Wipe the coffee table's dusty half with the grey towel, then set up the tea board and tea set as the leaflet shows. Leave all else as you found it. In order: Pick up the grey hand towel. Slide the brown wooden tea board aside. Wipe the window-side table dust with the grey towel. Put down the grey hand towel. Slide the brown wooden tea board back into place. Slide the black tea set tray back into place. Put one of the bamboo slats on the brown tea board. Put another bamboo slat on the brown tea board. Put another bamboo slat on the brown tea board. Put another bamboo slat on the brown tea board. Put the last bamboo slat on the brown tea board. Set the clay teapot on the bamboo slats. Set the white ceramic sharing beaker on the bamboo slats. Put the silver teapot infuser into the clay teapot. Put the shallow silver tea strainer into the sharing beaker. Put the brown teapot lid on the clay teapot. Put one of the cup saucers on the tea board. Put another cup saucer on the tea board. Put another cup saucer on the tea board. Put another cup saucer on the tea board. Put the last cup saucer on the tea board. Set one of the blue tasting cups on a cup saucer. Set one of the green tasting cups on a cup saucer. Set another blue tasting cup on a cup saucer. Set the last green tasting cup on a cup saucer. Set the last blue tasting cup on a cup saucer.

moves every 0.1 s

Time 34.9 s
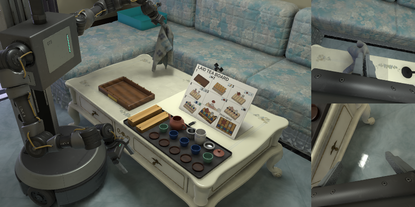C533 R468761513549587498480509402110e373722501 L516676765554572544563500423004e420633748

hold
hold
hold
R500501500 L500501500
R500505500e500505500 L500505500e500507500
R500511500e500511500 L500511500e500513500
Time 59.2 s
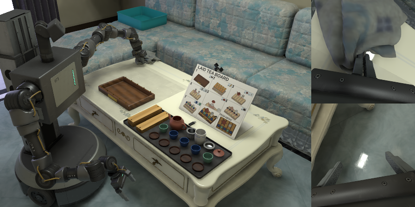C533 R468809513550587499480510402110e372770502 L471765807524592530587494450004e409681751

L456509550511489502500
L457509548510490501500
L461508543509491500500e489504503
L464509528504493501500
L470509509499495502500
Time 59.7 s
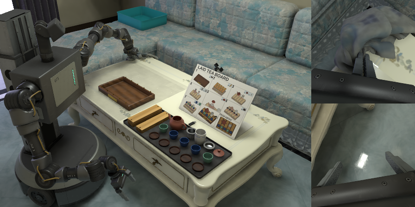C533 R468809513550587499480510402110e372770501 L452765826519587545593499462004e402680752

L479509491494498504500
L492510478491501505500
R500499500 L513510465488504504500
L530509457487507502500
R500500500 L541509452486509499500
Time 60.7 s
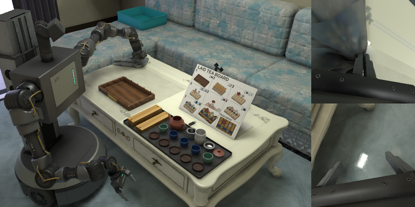C533 R468809513550587498480510402110e372770501 L476765788528596506580480444004e407679751

L544508451490513498500e526514494
L544508451494512501500e532514492
L542508452496512502500e535514490
L543508452497512501500
R501500501 L541508455498511501500
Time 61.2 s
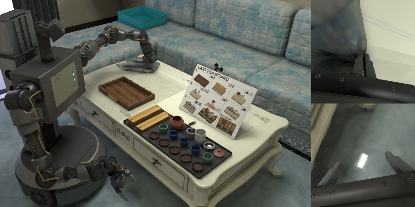C533 R468809513550587498480509402110e372770502 L497765765527596493568475431004e421686747

L541508454499511500500
L541508454500511500500
R500500500 L542508454501511499500
L543508453501511498500
L542508454502511498500
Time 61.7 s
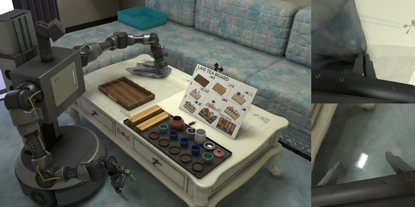C533 R468809513550587498480509402110e373770502 L517765743527596489554475420004e438691739

L542508454506510498500
R500501500 L541508455509509499500e536503472
L541509455511509499500e536502468
L540509457512509499500e536504464
L540508457512509497500
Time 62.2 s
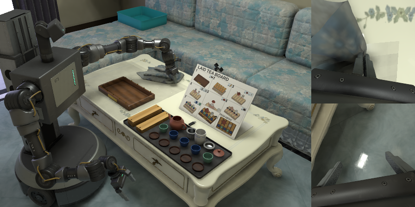C533 R468809513550587498480509402110e373771502 L537765721529596500541488409004e456693724

L540509457512509495500
L540509456510509494500
L539508456509509493500
L535508459506508493500
R500500500 L525508464503506495500
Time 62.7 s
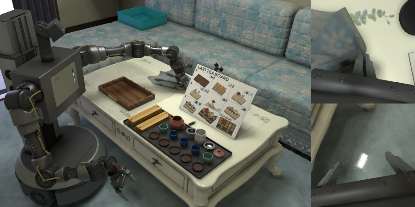C533 R468809513550587498480509402110e372771502 L556765700540591510527499404004e469694707

L505509472500504501500
L488509478498503506500
L485509487498502506500
L492509495
L496509501
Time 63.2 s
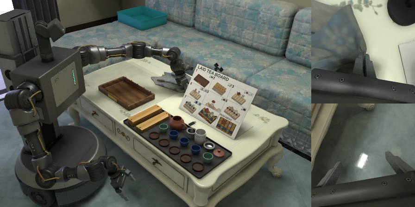C533 R468809513550587498480509402110e372771502 L554765692536593507524498403004e471694704

L497509501500500502500
R501501501
hold
hold
R500500500 L486509512498498505500
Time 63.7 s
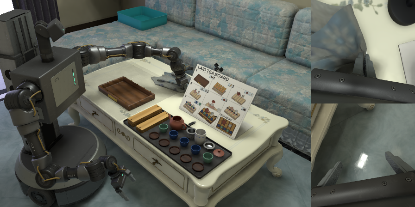C533 R468809513550587498480509402110e372771502 L553765692536593507525498403004e471694703

L474509523496496508500
L464509536493494510500
L460509542491493510500
L457509547489492509500
L457509547488492507500
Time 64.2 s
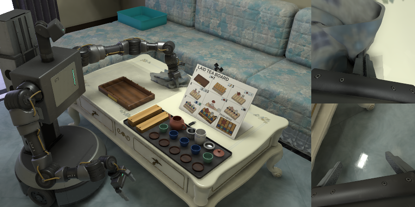C533 R468809513550587498480509402110e372771502 L536766710523597496536488408004e463694716

L457508547489492506500
L457508546489491505500e467496536
L458508546490491504500e464495533
L457508547491491504500e465495530
L458508547494491504500
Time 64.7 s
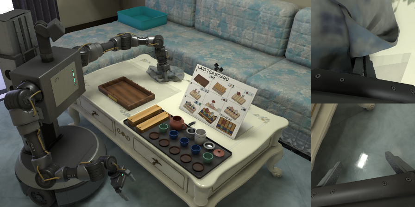C533 R468809513550587498480509402110e372770502 L516765732519597482550475417004e446691734

L457509548497490504500
L457509547498490504500
L456509548499489503500
L456509548500489503500
L456509548501489502500
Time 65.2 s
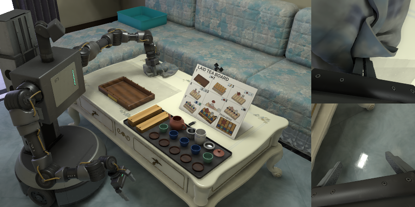C533 R468809513550587499480510402110e373771502 L496766754519597483564474428004e428688744

L457509547501489501500
L457508548502488500500
L457508549503487500500
L458508548503488500500
L456508549506488501500
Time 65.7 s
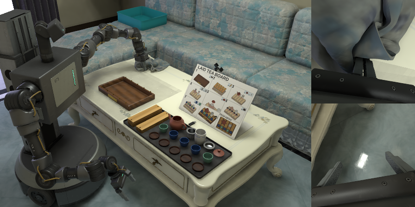C533 R468809513550587499480510402110e372771502 L476765776524597490576475440004e411682750

L456509550508487502500
L456509550511487504500
L455509551512487505500
L455509551513488506500e484496502
L455509551514488506500e486501502
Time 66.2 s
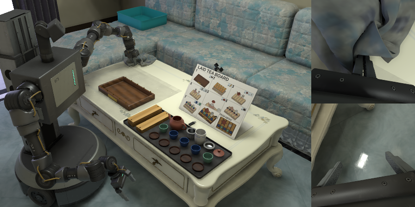C533 R468809513550587499480510402110e372771502 L455766800519597512588489454004e399677752

L457509550515489506500
L459509545513490506500
L462509531508492505500
L469509513502495504500
L479509493496499504500
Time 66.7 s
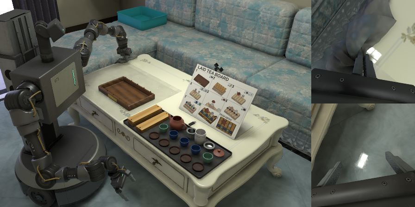C533 R468809513550587499480510402110e372770502 L438766814510596527593500464004e393676753

L491510478490502504500
L511510465487506501500
R500500500 L529509457485509498500
L541509452485512497500
L545509450485513497500e518509500
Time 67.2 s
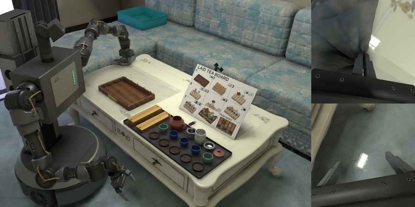C533 R468809513550587499480510402110e372770502 L447766796513599506588491453004e394674753

L545508450486514496500
L545508450487514495500
L543508451490514495500
L544508451493514495500
L544508452496513497500
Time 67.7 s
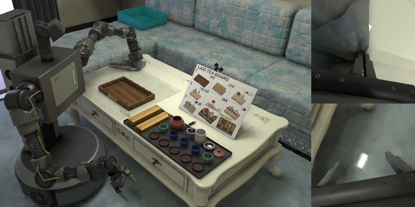C533 R468809513550587498480509402110e372770501 L468766773520597487574477437004e403678752

L543508452498513499500
L542508453499513500500
L542508453499513500500
L541509455499512500500
L541509454499512500500
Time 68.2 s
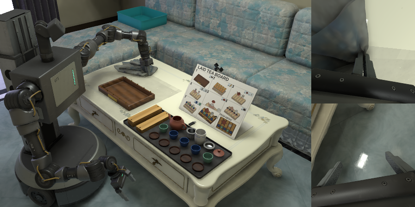C533 R468809513550587498480509402110e372770501 L488766750517597482560476424004e417683749

L541509454499512500500
L542509453499513500500
L542509453500513501500
R500500500 L541509453500512501500e547513473
L541509454502511502500e547505467
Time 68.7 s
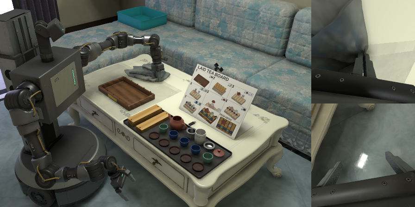C533 R468809513550587498480509402110e372770502 L508766728512597479544475414004e438691739

L540510456505511502500e550498464
L540510456508510501500e547494462
L540510456510510499500e541491461
Re500499498 L540509457511509496500e534491463
L540509456511509494500e531494463
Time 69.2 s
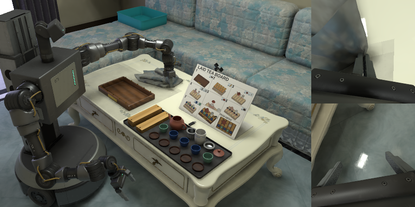C533 R468809513550587498480509402110e373771502 L528766706512599492530488405004e460687720

R501500500 L540509457511508493500
L538509458510508492500
L533509460509507493500
L523509466506506495500
L504509472502504501500
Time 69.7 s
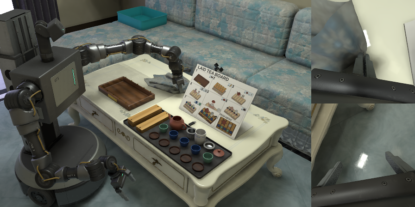C533 R468809513550587498480509402110e372770501 L544766687522597504518500402004e472686702

L488510478499502506500
L486510486499501506500
L492509495499501504500
hold
hold
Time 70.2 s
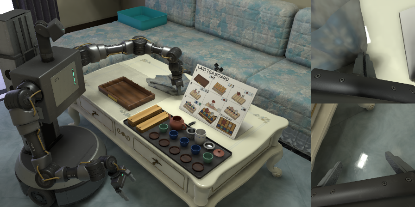C533 R468809513550587498480509402110e372770501 L540766682517599502517499401004e473685700

hold
L486510510498499505500e495499508
L474510522495497508500e490493521
L463510536493496510500e482494533
L459510542491495510500e477499540
